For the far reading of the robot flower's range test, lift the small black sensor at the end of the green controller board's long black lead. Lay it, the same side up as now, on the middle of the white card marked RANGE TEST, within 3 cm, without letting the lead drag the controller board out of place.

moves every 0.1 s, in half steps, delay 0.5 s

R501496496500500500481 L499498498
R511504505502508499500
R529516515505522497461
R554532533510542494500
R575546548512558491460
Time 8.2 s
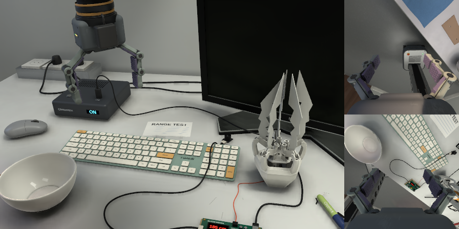C528 R467564394500600500587500549106e532482352 L317565366500600500587500549106e355529297

R587554557517568490467
R595556557519572490462
R598554556521574490500 L501498496
R598554554521574490500
R597554552520574492500
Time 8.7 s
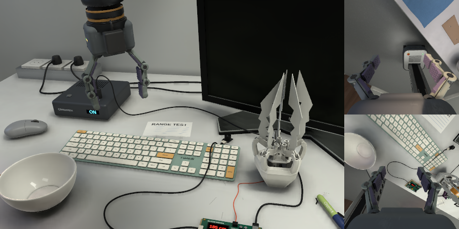C528 R475570400504600504595495529066e532480352 L317565366500600500587500549106e355529297

R596552547522572493500
R598550546524572495500
R601550544524572495500
R597546543523568497500
R588542537523560497500
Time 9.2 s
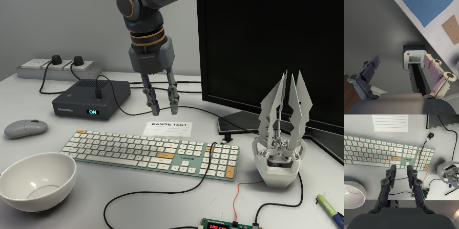C528 R496583413515598512596489473028e531494345 L317564366500600500587500549106e355529297

R569538529521546499500
R551534520515532497500
R530526511509518498500
hold
R504502501
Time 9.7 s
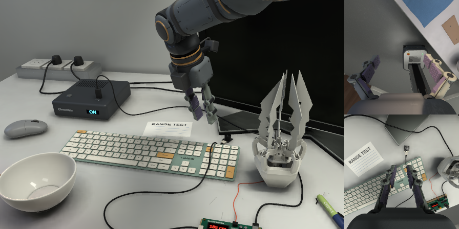C528 R517594423525595517569495427028e525505343 L317564366500600500587500549106e355529297

hold
hold
hold
hold
R497496495
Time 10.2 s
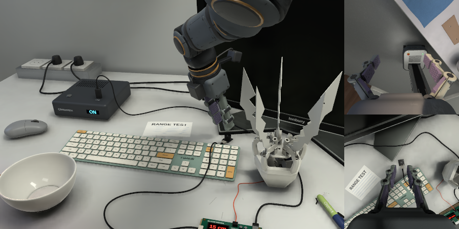C528 R524599426528594519557500418028e521510343 L317565366500600500587500549106e355529297

R497494495
hold
hold
hold
R506514501502502500500
R511532507
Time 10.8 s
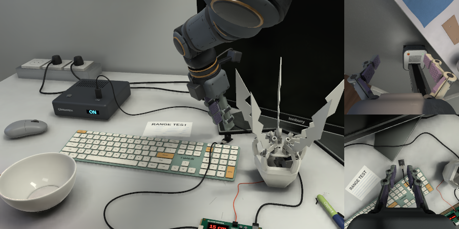C528 R524599426528594519557500418028e521510343 L317565366500600500587500549106e355529297

R513546507
R512544509500502500500
R509534506
R505524503
R502512499
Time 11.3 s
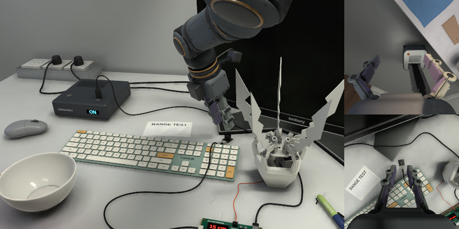C528 R525602426528594519556500417028e520511343 L317564366500600500587500549106e355529297

R502506499
hold
hold
hold
R499496498502500500472
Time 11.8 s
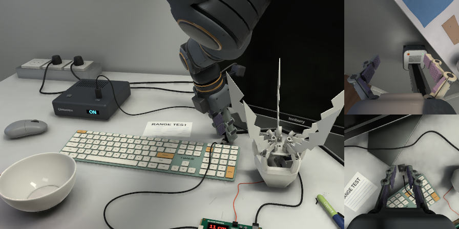C528 R527609428528594519556500417028e513517346 L317565366500600500587500549106e355529297

hold
hold
R500498498
hold
hold
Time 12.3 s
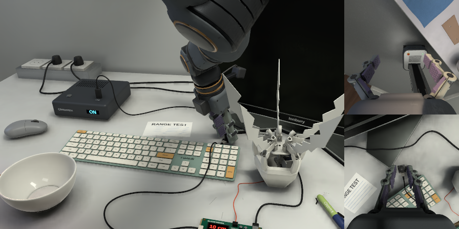C528 R527610428528594519556500417028e512517346 L317565366500600500587500549106e355529297

hold
hold
R499496498
R500486498
R499476498
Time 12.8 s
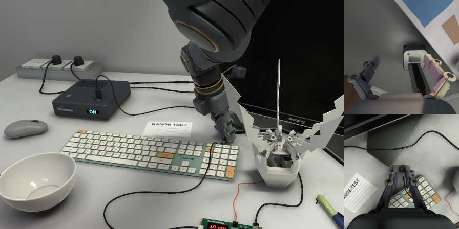C528 R527610428528594520556501417015e512517346 L317564366500600500587500549106e355529297

R494460501
R487452501
R482456506
R480466508
R484480507
R491488502
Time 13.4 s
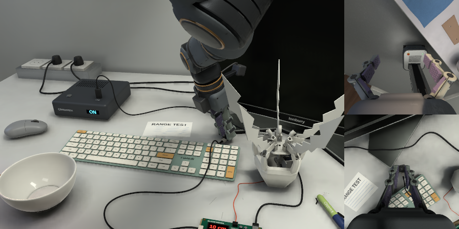C528 R527607429528594520556501417015e515515345 L317565366500600500587500549106e355529297

hold
hold
hold
R485496505500490500500
R468492513500480500500
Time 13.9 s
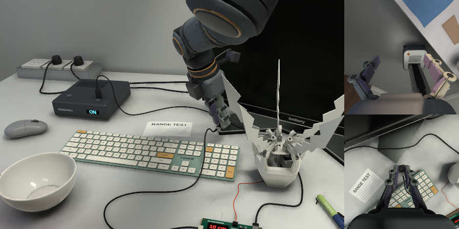C528 R524600430528594520556501417015e517513345 L317565366500600500587500549106e355529297

R447490525500468500500
R435490530500460500500
R426492534500456500500
R426492534500454498500
R424496534500454500500
R426500534500454500500
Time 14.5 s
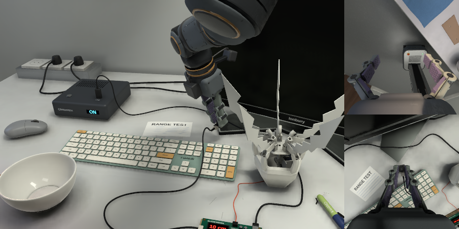C528 R521600432527594521562501421015e516514346 L318564366500600500587500549106e355529297

R426508534500454500500
R431516533500456500500
R440528527502464500500
R455536518502474500500
R471538510
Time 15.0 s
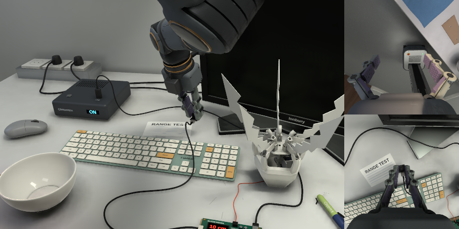C528 R505599440518594529584500446015e508519348 L317565366500600500587500549106e355529297

R485534505
R494524499
R499514498
R500504498
hold
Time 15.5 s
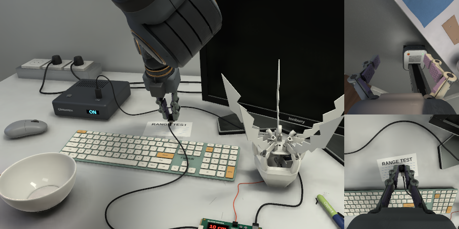C528 R492605446510594532596500472015e497523352 L317565366500600500587500549106e356529297

R499498496
hold
hold
R500498498500500500519
hold
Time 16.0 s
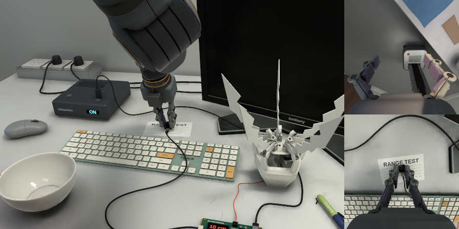C528 R491610447509594533596500472015e494524353 L317565366500600500587500549106e356529297

hold
hold
hold
hold
R499494496500500500503
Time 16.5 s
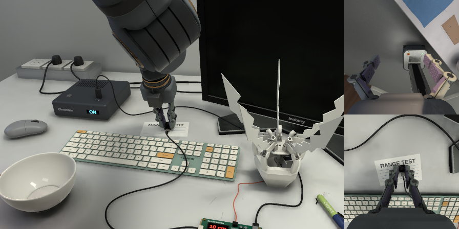C528 R491610447510594533596500472016e494524353 L317564366500600500587500549106e355529297

R498480489
R496462481500500500526
R490432463
R485412443500500500540
R479402425500500500537
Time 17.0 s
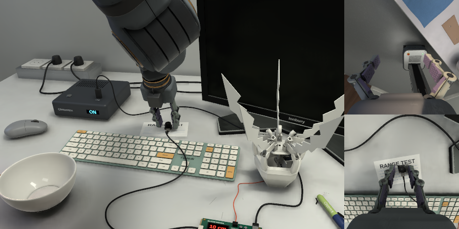C528 R490610447509594533596500472037e494524353 L317564366500600500587500549106e356529297

R475408414500500500540
R475426416
R478444429
R486468454
R493484478
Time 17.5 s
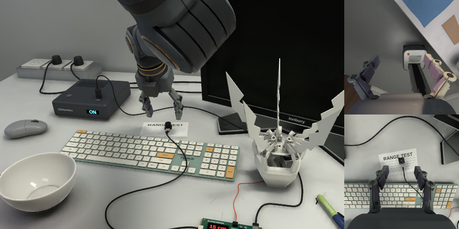C528 R488596438510594533596500472080e508521344 L317565366500600500587500549106e355529297

hold
hold
R500496498498498500500
hold
hold
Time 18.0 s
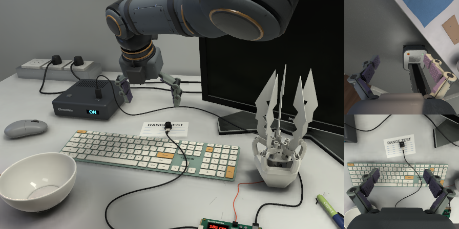C528 R484585425510594534596500472106e521512339 L317564366500600500587500549106e355529297

hold
hold
hold
hold
hold
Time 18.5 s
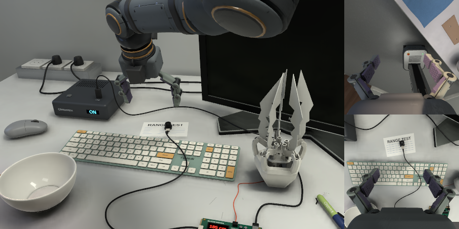C528 R484585425510594532596499473106e521511340 L317564366500600500587500549106e355529297

hold
hold
hold
hold
hold
